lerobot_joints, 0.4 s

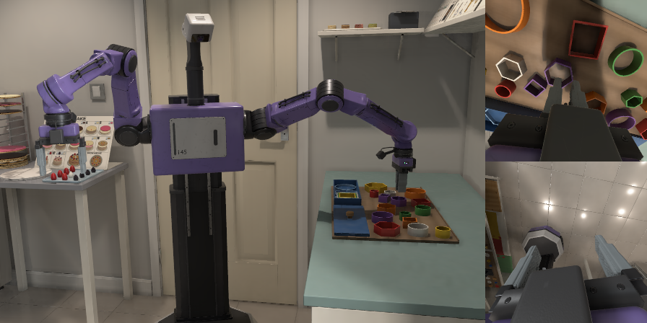R joints 152 -3 -27 85 40 -85 -3, 521 -388 1064, 0 0 -100, 0 -100 0, 94. L joints 124 39 -73 80 71 -72 -2, 197 745 860, -1 -1 -100, 99 -15 -1, 17. Torso joints 691. Camera 1881 -90 1344, -97 14 -20, 14 99 -2
{"right_j1.pos": 152.3, "right_j2.pos": -3.0, "right_j3.pos": -26.5, "right_j4.pos": 85.0, "right_j5.pos": 39.8, "right_j6.pos": -85.0, "right_j7.pos": -3.0, "right_grip.pos": 100, "left_j1.pos": 124.3, "left_j2.pos": 38.7, "left_j3.pos": -72.9, "left_j4.pos": 79.7, "left_j5.pos": 71.2, "left_j6.pos": -71.7, "left_j7.pos": -2.0, "left_grip.pos": 18, "t1.pos": 691.2}

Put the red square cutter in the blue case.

{"right_j1.pos": 152.3, "right_j2.pos": -2.9, "right_j3.pos": -26.5, "right_j4.pos": 84.9, "right_j5.pos": 39.8, "right_j6.pos": -85.0, "right_j7.pos": -3.0, "right_grip.pos": 100, "left_j1.pos": 117.5, "left_j2.pos": 51.6, "left_j3.pos": -66.4, "left_j4.pos": 52.7, "left_j5.pos": 68.8, "left_j6.pos": -80.7, "left_j7.pos": 15.9, "left_grip.pos": 18, "t1.pos": 690.9}
